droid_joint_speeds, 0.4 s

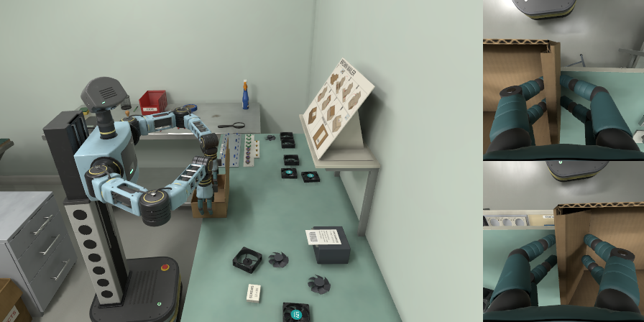R joints 88 44 -90 112 -92 89 164, 430 -136 843, 0 0 -100, 11 99 0, 38, tips 19 -17 131, 19 37 131, -19 37 131, -19 -17 131. L joints 89 33 -93 101 -91 87 152, 455 91 834, 0 0 -100, 10 99 0, 4, tips 19 0 126, 19 -20 128, -19 -20 128, -19 0 126. Torso joints 587. Base. Camera 509 -1251 1698, 6 87 -49, 100 -8 -3

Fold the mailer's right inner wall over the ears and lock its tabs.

[0.00, 0.00, 0.00, 0.00, 0.00, 0.00, 0.00, 0.73, 0.000, 0.015, 0.000, 0.000, 0.000, 0.000, 0.000, 0.001, 0.003, 0.000, 0.012, 0.000, 0.00, 0.00, 0.00, 0.00, 0.00, 0.00, 0.00, 1.00, 0.000, 0.000, 0.000, 0.000, 0.000, 0.000, 0.000, 0.000, 0.000, 0.000, 0.000, 0.000, 0.000, 0.000, 0.000, 0.000]
